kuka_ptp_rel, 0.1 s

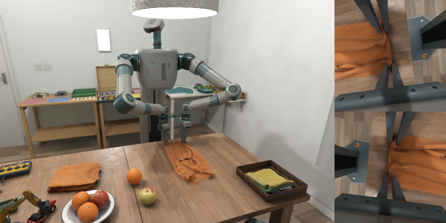R joints 66 11 -126 123 40 -71 38, 300 -4 16, 6 10 -99, 100 0 6, 13. L joints 64 32 -127 132 32 -70 27, 295 133 16, 6 -9 -99, -100 1 -6, 13. Torso joints 813. Base. Camera 1590 -399 712, -91 28 -32, 30 96 0

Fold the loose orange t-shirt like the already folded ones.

R: PTP_REL {A1 0.05, A2 0.00, A3 0.05, A4 -0.07, A5 0.00, A6 0.01, A7 -0.09}
R: GRIP(6.9)
L: PTP_REL {A1 0.21, A2 -0.07, A3 0.10, A4 -0.22, A5 0.41, A6 0.17, A7 -0.23}
L: GRIP(6.1)
